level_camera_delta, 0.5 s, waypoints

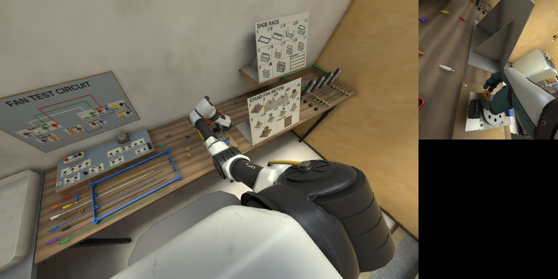R 82 660 544, 1 100 0, 99 -1 12, 23, tips 15 28 124, 24 66 125, 6 66 125, -10 40 63, -21 39 57. Base. Head -29 55. Camera 1553, 0 82 57, 100 0 0

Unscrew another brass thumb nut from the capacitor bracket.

R500500499499494501493t500502501i500496501m501495500r500500502l500500503 B500500500
